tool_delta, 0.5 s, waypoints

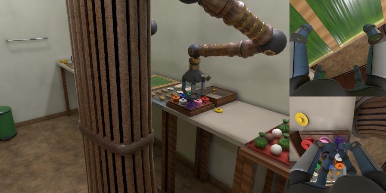R 285 478 1309, 0 100 1, -98 0 18, 14, tips 0 -18 178, 16 0 178, 0 16 178, -18 0 178. L -155 418 1959, 0 100 0, 71 0 -70, 195, tips 0 110 179, 110 0 179, 0 -110 179, -110 0 179. Base. Camera 581, -1 34 94, 100 2 0

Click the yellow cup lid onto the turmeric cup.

R456342530496492513508t500497501i505500501m500505501r496500501 L500501500 B500500500
